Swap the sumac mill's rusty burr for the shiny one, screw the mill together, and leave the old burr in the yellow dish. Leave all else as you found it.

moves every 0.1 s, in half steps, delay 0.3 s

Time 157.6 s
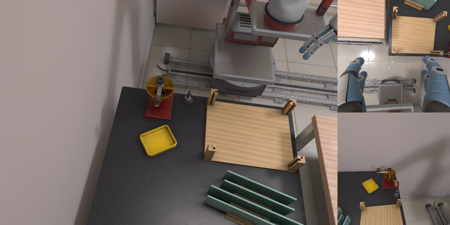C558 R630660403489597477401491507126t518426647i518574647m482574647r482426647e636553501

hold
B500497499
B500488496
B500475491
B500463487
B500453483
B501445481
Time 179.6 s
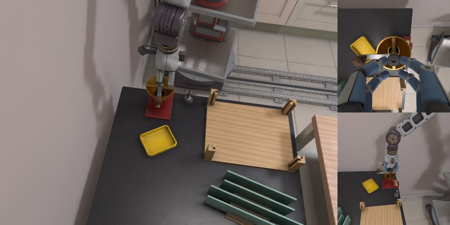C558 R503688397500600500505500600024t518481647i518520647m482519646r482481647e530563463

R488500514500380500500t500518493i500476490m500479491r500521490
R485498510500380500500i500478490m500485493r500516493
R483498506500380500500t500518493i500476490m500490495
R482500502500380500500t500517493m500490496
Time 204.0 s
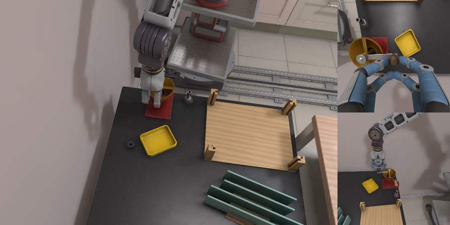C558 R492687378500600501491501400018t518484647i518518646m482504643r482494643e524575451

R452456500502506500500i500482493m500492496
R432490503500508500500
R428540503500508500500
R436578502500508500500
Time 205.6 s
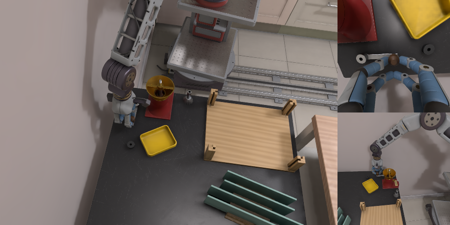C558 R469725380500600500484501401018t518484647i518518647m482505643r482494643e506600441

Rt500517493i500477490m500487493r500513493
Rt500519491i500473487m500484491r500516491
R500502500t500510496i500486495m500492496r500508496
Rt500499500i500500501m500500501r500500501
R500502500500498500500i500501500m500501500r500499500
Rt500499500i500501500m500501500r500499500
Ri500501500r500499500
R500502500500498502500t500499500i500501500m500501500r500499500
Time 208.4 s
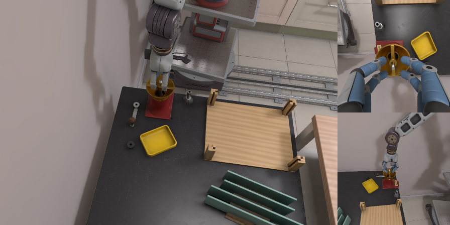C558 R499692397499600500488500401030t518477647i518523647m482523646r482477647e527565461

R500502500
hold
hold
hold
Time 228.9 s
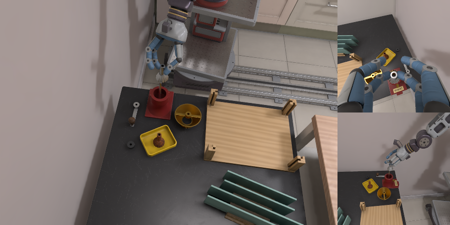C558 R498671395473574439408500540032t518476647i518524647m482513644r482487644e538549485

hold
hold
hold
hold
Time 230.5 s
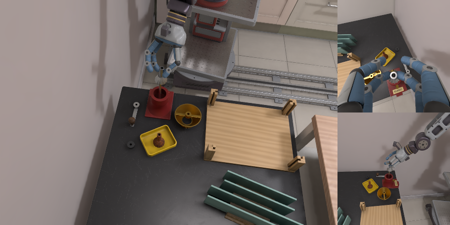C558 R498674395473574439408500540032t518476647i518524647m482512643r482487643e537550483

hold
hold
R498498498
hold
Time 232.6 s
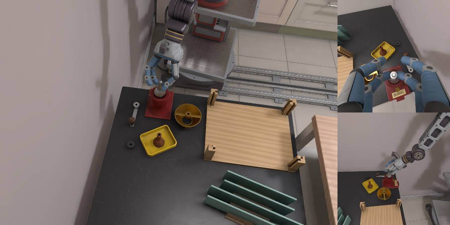C558 R498693395473574439408500540032t518476647i518524647m482512643r482487643e530560467

R500508500
hold
hold
Rm500491496r500509496
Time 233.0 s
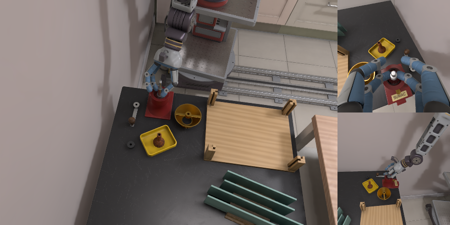C558 R498701394473574439408500540032t518476647i518524647m482512643r482487643e528565461

Rm500499500r500501500
Rt500499500i500501500m500501500r500499500
R500502500
Rt500498500i500502500m500501500
Rt500498500i500502500r500499500
Rt500496500i500504500m500503500r500497500
Rt500498500i500502500m500503500r500496500
Rm500503500
Ri500499500m500508502r500493502
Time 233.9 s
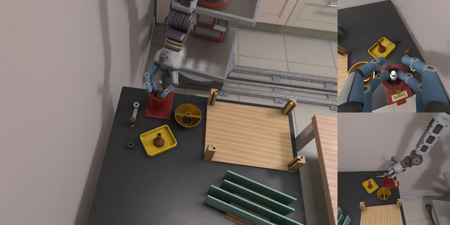C558 R498701394473574439408500540035t518474647i518526647m482514644r482485644e527565461

R500490500t500501500m500508502r500493502
R500476500m500508502r500493502
R500452502
R500430500m500503501
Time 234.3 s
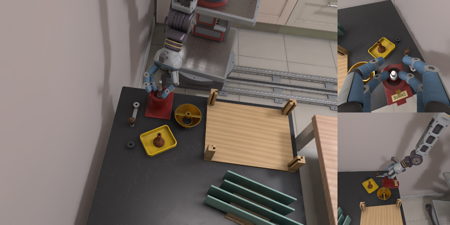C558 R498701394473574439408500540040t518472647i518528647m482518644r482481644e527565461

R506422497509490505500
R515434492524470515500r500499501
R525458489533452520500
R530486486535446522500
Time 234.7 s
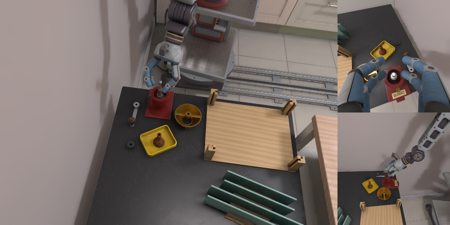C558 R498691395473574439408500540038t518473647i518527647m482526646r482474646e531559469

R530506486535446522500
R530514486533448518500
R530518486528450514500
R528520486526450511500
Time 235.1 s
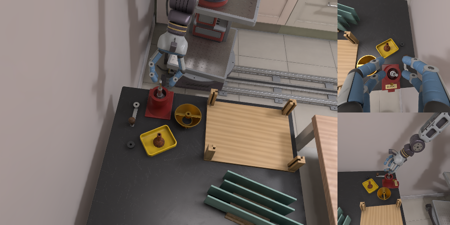C558 R502682393480583448402482509038t518473647i518527647m482527647r482473647e536553476

R530522486530440512500
R534528483536428513500
R536532481538422511500
R536534483535418507500
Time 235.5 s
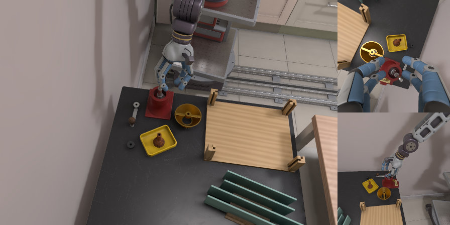C558 R508686390487592462410473467038t518473647i518527647m482527647r482473647e537556471

R534536483534418501500
R532540484534420500500
R534552483522440499500
R536562485510466499500
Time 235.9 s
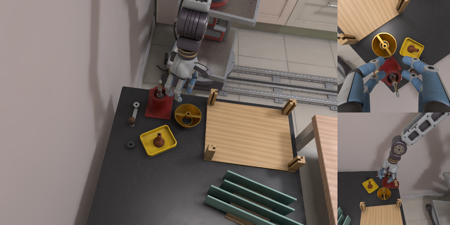C558 R516693387495598483445483418038t518473647i518527647m482527647r482473647e537562461

R527558488504486499500
R513544494
R506522499
R502508500
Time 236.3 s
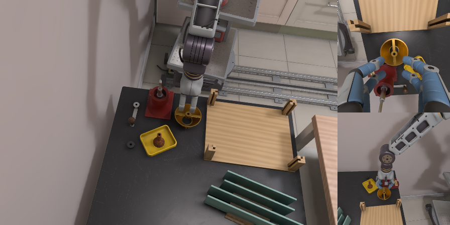C558 R524704384500600500486500401038t518473647i518527647m482527647r482473647e539573448

hold
hold
hold
hold
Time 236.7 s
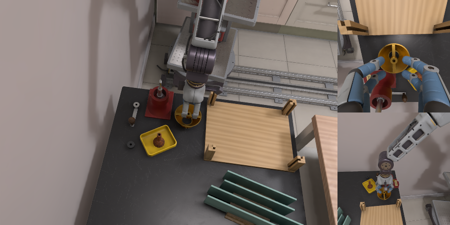C558 R526710383500600500488500401038t518473647i518527647m482527647r482473647e539577445

hold
R498514500500498500500t500503500i500497500m500497500r500503500
R498530500t500504499i500494499m500495499r500506499
R498546500t500514496i500480494m500480494r500520494
R500548500t500502500i500498500m500498500r500502500
R500542500
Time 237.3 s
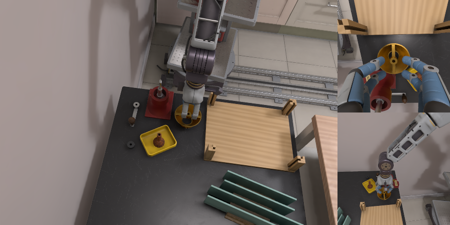C558 R525712383500600500488500401035t518474647i518526647m482526647r482474647e539577444

R500528500
R500516500
hold
hold
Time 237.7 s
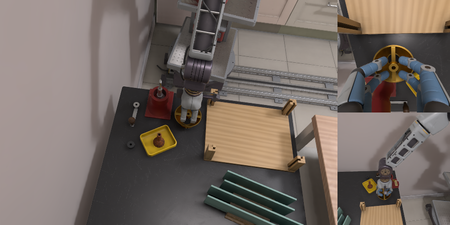C558 R525721383500600500488500401026t518479646i518520646m482520646r482480646e538583440

hold
Rt500504500i500497500m500497500r500504500
Rt500505500i500495500m500496500r500505500
Rt500505500m500495500r500505500
Rt500505500i500495500m500495500r500505500
Rt500505500i500495500m500496500r500505500
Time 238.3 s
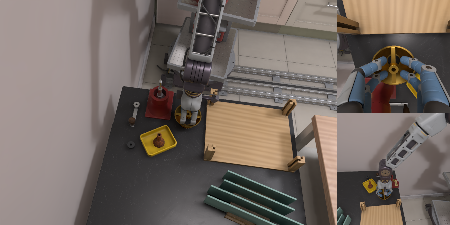C558 R525722383500600500489500401026t518479647i518521647m482521646r482479647e538584439

Rt500505500i500495500m500495500r500505500
Rt500505500i500495500m500495500r500505500
Rt500505500i500495500m500495500r500505500
Rt500505500i500495500m500495500r500505500
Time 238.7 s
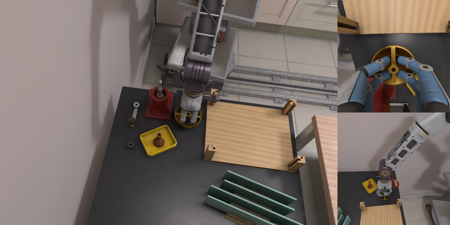C558 R525722383500600500489500401014t518486647i518515647m482516646r482485647e538584439

Rt500500499i500500499m500498500r500501500
Rt500505498i500493497m500494498r500507497
Rt500509496i500487494m500488494r500513494
Rt500512495i500482492m500483492r500517492
hold
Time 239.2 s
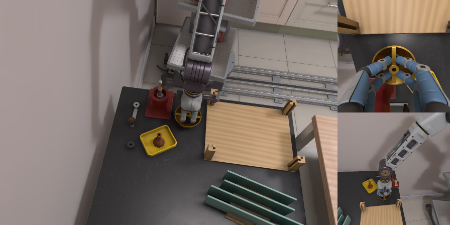C558 R525722383500600500489500401008t518489647i518513647m482512647r482488647e538584439

R500490500
R500474500i500484493
R496450503500496500500
R492424503500494500500
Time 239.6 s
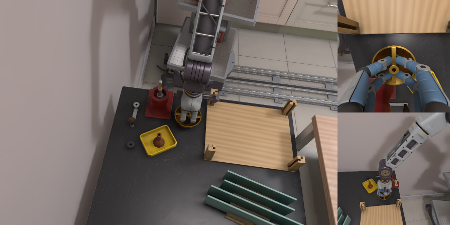C558 R525722383500600500489500401005t518490647i518511646m482511646r482490646e538584439

R487404506500494500500
R477394511500496500500
R464392519
R455394524
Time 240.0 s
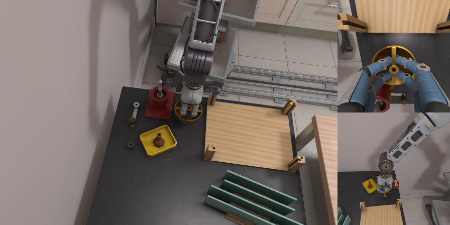C558 R524712384500600500491500400005t518490647i518511646m482511646r482490646e538578444

R443402528
R434410533500502500500
R426436536500506500500
R424470538500508500500
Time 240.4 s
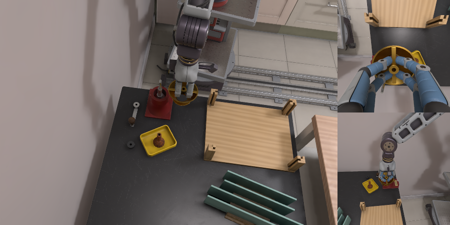C558 R516687388500600500493500400005t518490647i518511646m482511646r482490646e537565457

R439510530502506500500
R470542514
R492554501
R500542500
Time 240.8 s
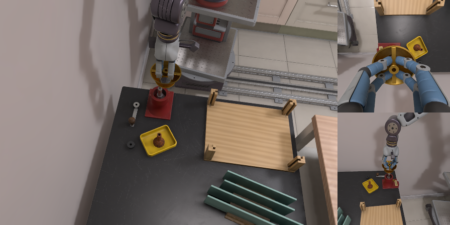C558 R500676396500600499488499401005t518490647i518511646m482511646r482490646e532559468

R500524500
R500510500
hold
hold
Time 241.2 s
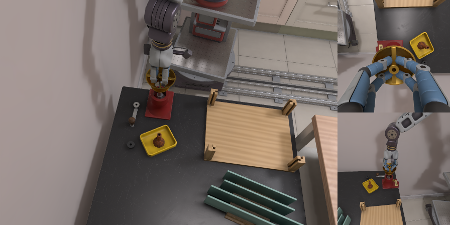C558 R498686397500600500488500401005t518490647i518511646m482511646r482490646e528562464

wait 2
R500500500
R500502502502500498500
R501506504
R500508502502500498500
R500510500
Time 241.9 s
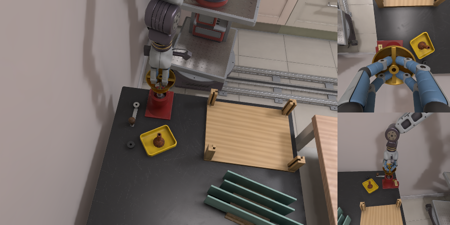C558 R498686397500600500488500401005t518490647i518511646m482511646r482490646e528563463

R500510500
R500510500
R500510500
R500512500
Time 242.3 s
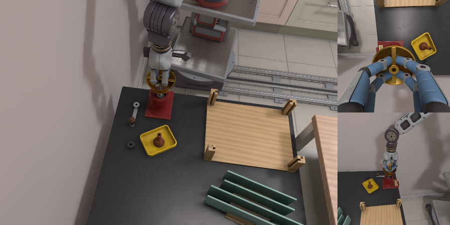C558 R498688398502600501488502401005t518490647i518511646m482511646r482490646e527564462

R500510500
R500510500
R500510500
R500512500
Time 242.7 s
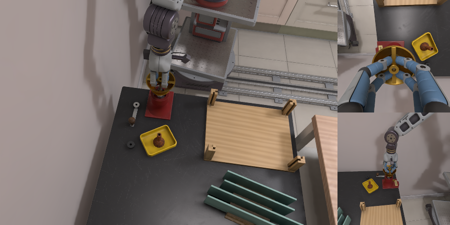C558 R498691398502600501488502401005t518490647i518511646m482511646r482490646e527565461

R500510500
R500510500
R500510500
R500510500
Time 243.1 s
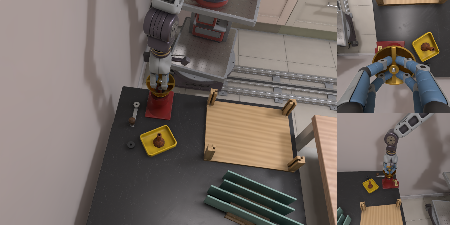C558 R498693398502600501488502401005t518490647i518511646m482511646r482490646e526566460

R500510500
R500510500
R500510500
R500510500
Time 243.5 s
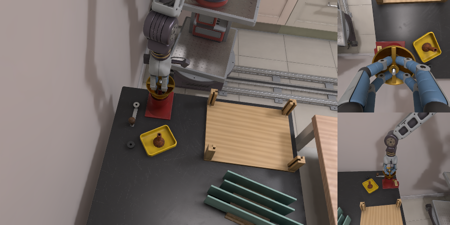C558 R498696398502600501488502401005t518490647i518511646m482511646r482490646e526567459

R500512500
R500512500
R500508500
R500498500
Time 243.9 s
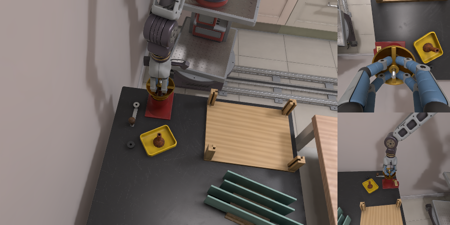C558 R498698398502600501488502401005t518490647i518511646m482511646r482490646e525568458

hold
R500500500
hold
hold
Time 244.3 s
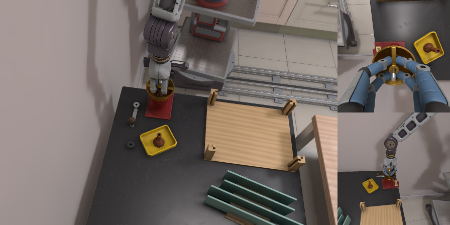C558 R498699398502600501488501401005t518490647i518511646m482511646r482490646e525569457

hold
Rt500509496i500488495m500488495r500512495
Rt500503499i500496499m500496499r500504499
R500500500500498500500t500499500i500501500m500501500r500499500
hold
R500502500500498500500t500499500m500501500
R500500500t500499500i500501500r500499500
R500486500t500497500i500503500m500503500r500497500
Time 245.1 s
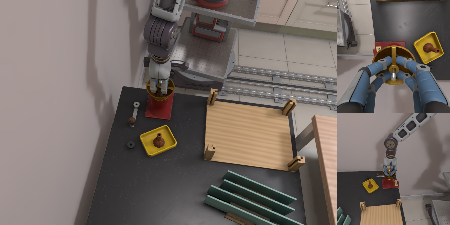C558 R498699398502600501489502401007t518490647i518512647m482512647r482489647e525569457

R500470500t500493500i500507500m500507500r500493500
R500450500t500490500i500510500m500510500r500490500
R496438497t500489500i500511500m500512500r500489500
R471444482500502500500t500489500i500512500m500512500r500488500
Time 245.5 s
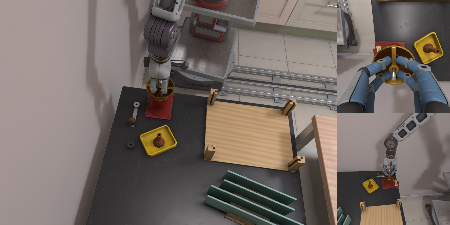C558 R498698398502600501489502401010t518488647i518514647m482513647r482487647e525568458

R443468465500506500500t500492500i500508500m500508500
R427504453500506502500i500504500
R423536452498504502500
R425560453
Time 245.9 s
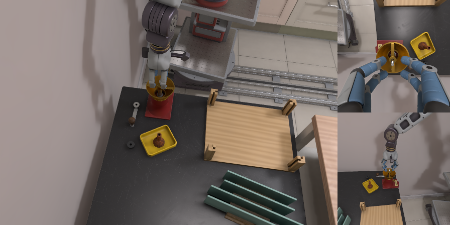C558 R497687397501600501489501401031t518477647i518524647m482523647r482478647e526564462

R432568459498502500500
R445578463
R454584470498500502500
R469582480498500502500
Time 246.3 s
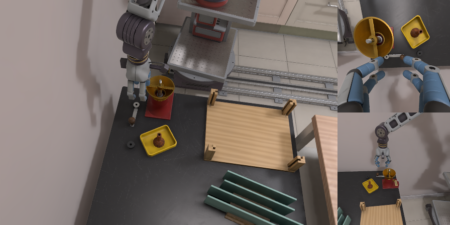C558 R480692387501600501486501401043t518471647i518529647m482529647r482471647e517575454

R482572488
R491552495
R496536499
R500516500
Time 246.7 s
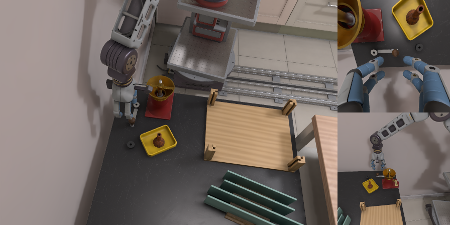C558 R470709380501600500485501401043t518471647i518529647m482529647r482471647e509591445

R500506500
hold
hold
hold
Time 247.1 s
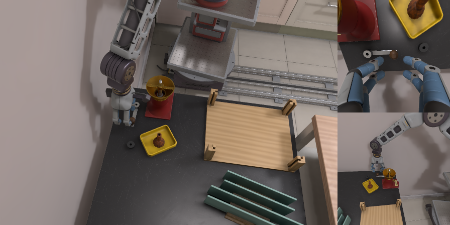C558 R468718380500600500485500401043t518471647i518529647m482529647r482471647e507596443

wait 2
R502510498
R501522496
R502532498
R502534500
R502528500
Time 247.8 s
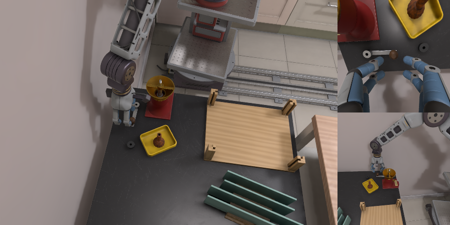C558 R468719379500600500485500401043t518471647i518529647m482529647r482471647e507596443

R500520500
R500510500
hold
R500500500
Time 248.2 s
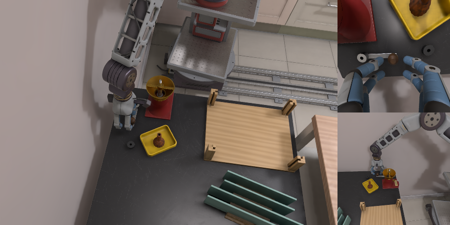C558 R469725379500600500485500401043t518471647i518529647m482529647r482471647e506601441

hold
Rt500503500i500498500m500498500r500502500
Rt500506500i500495500m500495500r500505500
Rt500509500i500491500m500491500r500509500
Rt500511500i500489500m500489500r500511500
Rt500511500i500488500m500488500r500512500
